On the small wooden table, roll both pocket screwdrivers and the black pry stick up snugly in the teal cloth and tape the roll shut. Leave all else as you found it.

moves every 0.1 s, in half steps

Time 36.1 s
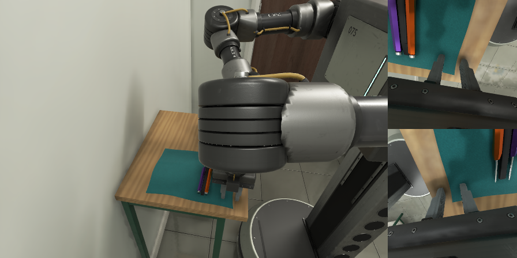C539 R536645379500600500402500520029e521547430 L527645346500600500598499480030e514538300

R492508503 L494510502
R488504502500500500490 L488504502500500500489
R486504503 L486504503
R486504503500500500480 L486504503500500500479
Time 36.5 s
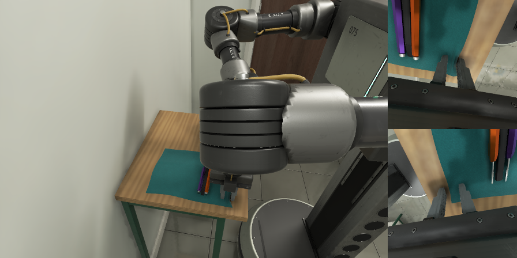C539 R533645379499600500402499520018e521548431 L525645347500600500598500480012e514538300

R487504505 L488504502
R492504503499500498500 L492504501
hold
hold
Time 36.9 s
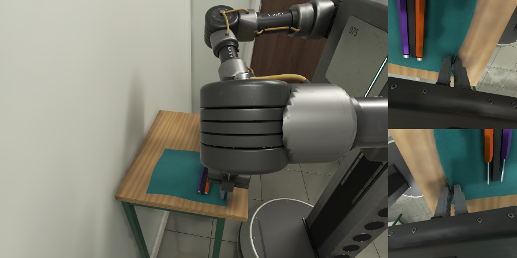C539 R532645380500600500402500520008e521548432 L524645347500600500598500479008e514538300

hold
R498504501500500500495 L499504498500500500495
hold
hold
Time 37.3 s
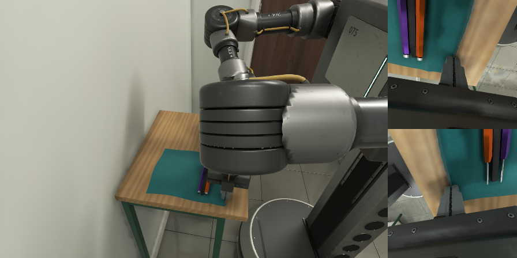C539 R532645380500600500402500520002e521548432 L524645347500600500598500479002e514538300

hold
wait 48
L500504500e500488511
Le500478517
Le500470525
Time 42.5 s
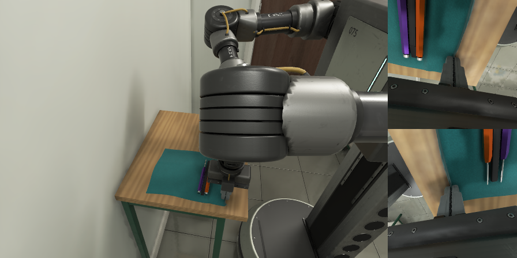C539 R532645380500600500402500520002e521548432 L524645347500600500598500479002e514536302

R496494501 L496496501
R490474501 L490476501
R482454502e499456509 L482458504
R474448505499500498500 L476450504499500498500
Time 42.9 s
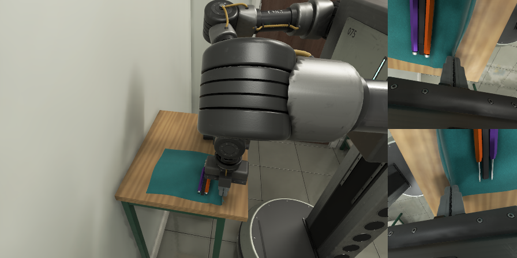C539 R529640380500600500402500520002e520544433 L521640348500600500598500479002e514530303

R467452508500500494500 L470456506498500494500
R458462508498500488500 L461466510498500488500
R453474510496500482500 L455478512496500482500
R446486510496500478500 L453486510496500476500
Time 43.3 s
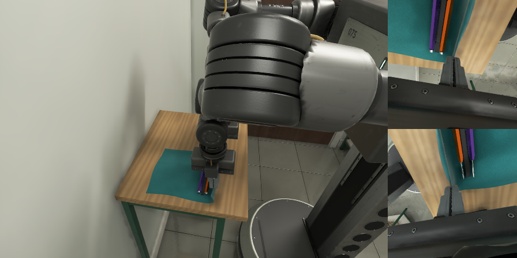C539 R521633382509600498402509520002e521538438 L514634349509600498597491479002e515525303

R446496510495500474500 L453496510495500474500
R448506510494500472500 L455506510495500474500
R453516510493502473500 L457514509493500475500
R458526508495502474500 L463522509493500475500
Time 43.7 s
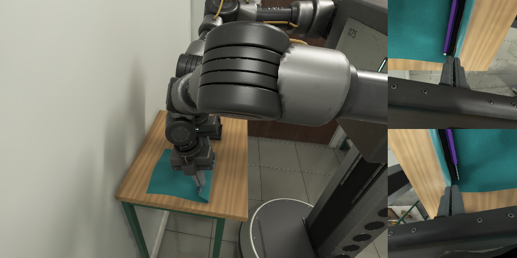C539 R511634384528596494406528520002e520540437 L505635351527596494594472480002e515529311

R468530507494500477500 L469528509496500476500
R478530504495500480500 L479528505496500478500
R484524502497500486500 L486522503497500484500
hold
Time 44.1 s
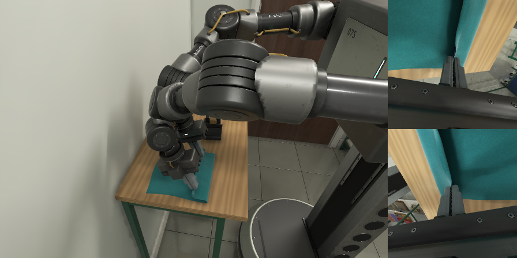C539 R506640385540591492411541519002e521547429 L501640352540591492589459481002e515538324

R498504501
hold
hold
hold
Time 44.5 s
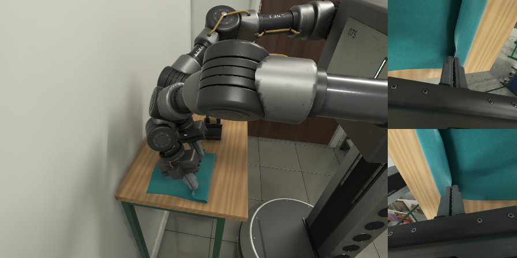C539 R506640385540591492410540519002e521547428 L501640352540591492589459481002e515538325

R500500500500500500520 L498500501500500500520
hold
hold
L502500499
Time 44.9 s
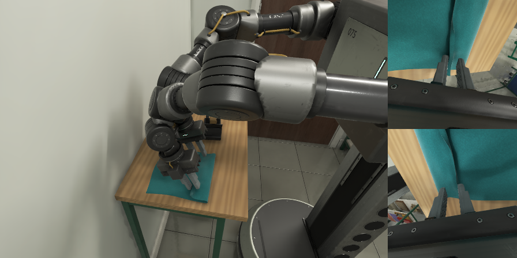C539 R506640385540591492410540519022e521547428 L501640352540591492589459481022e515538325

hold
hold
R498494501 L498494501e502490506
R490478501 L490478501e504476511
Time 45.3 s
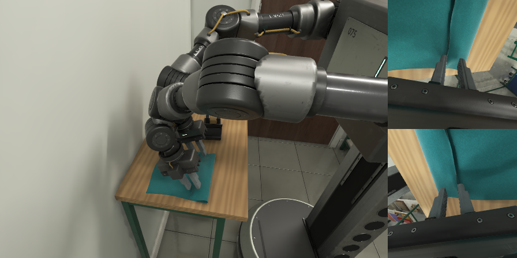C539 R506639385540591492411540519022e521547428 L500639352540591492589459481022e515538325

R476464504500500506504 L474462505502500506504e505462507
R453458510504500522500 L450458509505500521500e501464485
R431462516509500537508 L427462511507500538507e497472463
R413472518510500545500 L409472513510500545500e495490457
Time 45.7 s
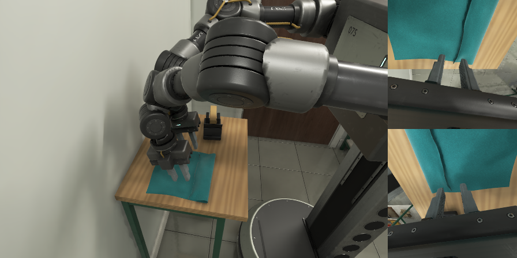C539 R498632387527596494406528520030e521539430 L491632354528596494594472480029e515531323

R407488520510500545500 L401486514510500545500e495510468
R402506522508500535500 L398506517508500535500e496530499
R411522519505500521500 L409522519504500524500e500550530
R429528515502500512500 L429528516503500514500
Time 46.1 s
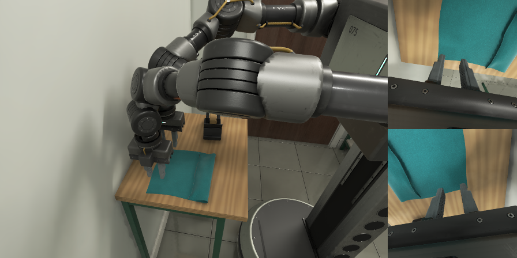C539 R479632390504600499402504520030e521538427 L472632357503600499598497479029e514536322

R451522511501500508500 L451524511
R474510505 L475510507501500504500
L492504503
hold
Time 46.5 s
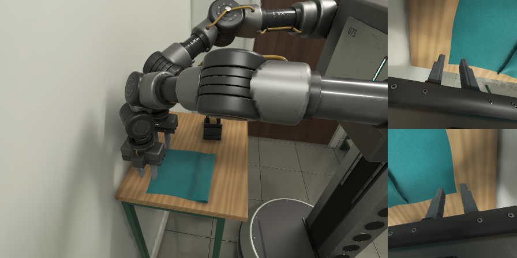C539 R473635392500600500402500520030e522542423 L466635358500600500598500479029e515541327

hold
hold
hold
R503520501 L501518502
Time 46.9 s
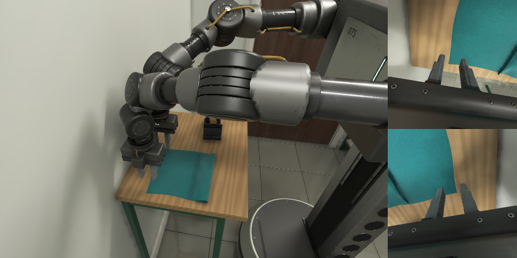C539 R473635392500600500402500520030e522542424 L465635358500600500598500479029e515541327

R505538502 L501538504
R505546502 L502546506e502546516
R501538502 L498538505e505544515
R502530499 L499530503
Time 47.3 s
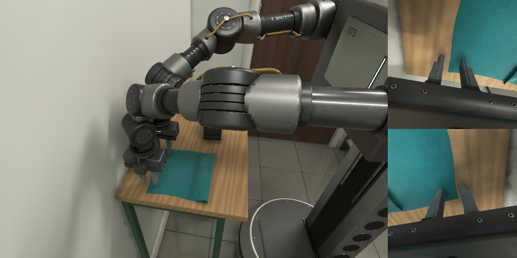C539 R473644392500600500402500520030e522547423 L465644359500600500598500479029e516549330

R502522499 L502524499
R506512498 L506514498
R508504499500500500489 L509506497498500501490
R510502499 L512504498
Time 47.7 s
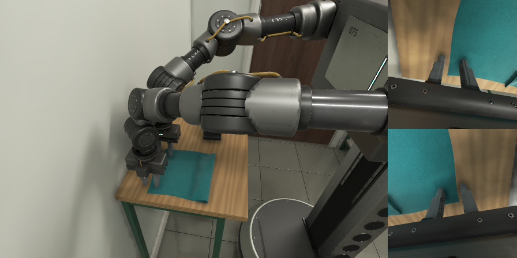C539 R475646392500600500402500520023e522549423 L467645359500600500598500479029e516551330

R512502498500500500480 L512504498500500500481
R512502498 L512504498
R510502499500500500497 L509504497500500500497
L508504497500500500495
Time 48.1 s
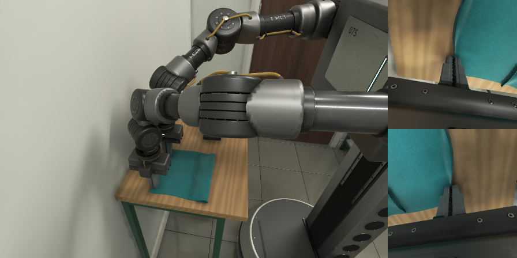C539 R477645391500600500402500520004e521548425 L469645359500600500598500479002e515550326

R502502499500500500506 L504504499500500500506
hold
R500502500500500500495
L502504499500500500495
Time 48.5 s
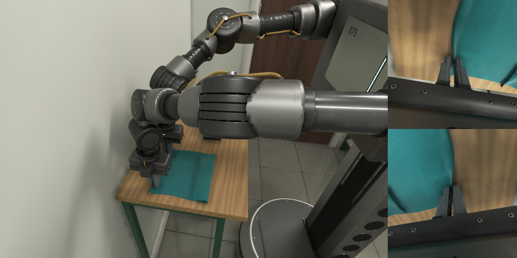C539 R477645391500600500402500520002e521548425 L469645359500600500598500479008e515550325

hold
hold
hold
hold
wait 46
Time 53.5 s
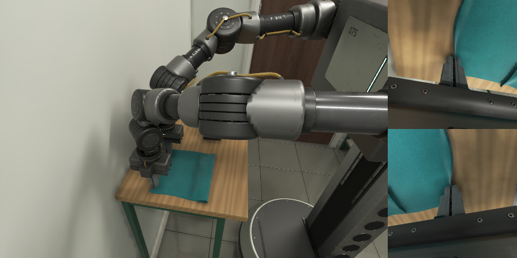C539 R477645391500600500402500520002e521548425 L469645359500600500598500479002e515550325

R508474499498500501500 L508474497504500499500
R518444496494500502500 L516442497506500498500
R527416493492500503500 L528412494508500497500
R539410490490500501500 L540408494510500499500
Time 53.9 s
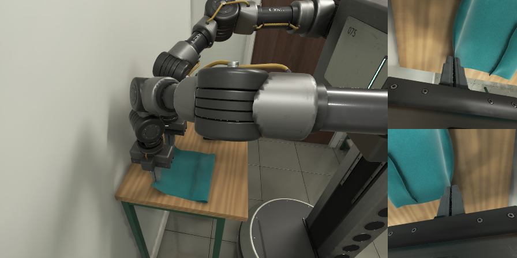C539 R481634390498600496402499520002e521541433 L473634358501600504598500479002e514542318

R551412488490500501500 L554410490510500499500
R560420485491500503500 L563418486511500500500
R571434484492500507500 L576432486512500504500e512452402
R581444482491500512500 L583444483513500508500
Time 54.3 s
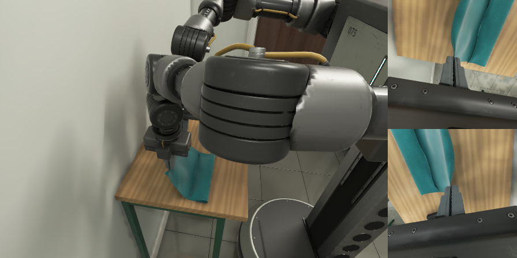C539 R493619388494599490402496520002e521530445 L486619355498599512598505479002e515531299

R588460479493500515500 L591458483514500510500
R593474480493498517500 L595472481515500512500
R595492479493498517500 L598490482515502512500
R593506480493498517500 L599506480513502512500e519508434
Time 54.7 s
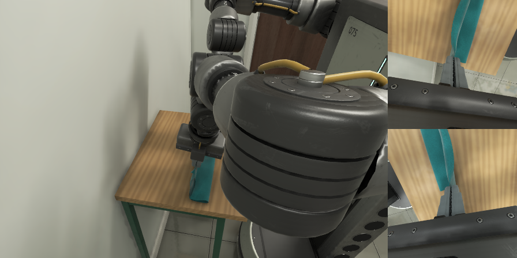C539 R511615384482597485403485520002e523526451 L504614352489597521597515480002e519529281

R592520478498498518500 L597522481509502514500
R588534479502500516500e493510426 L591534483508500516500
R580548480504500518500e496504398 L583550483506500517500
R569558484504500518500e501504387 L571560485503500516500
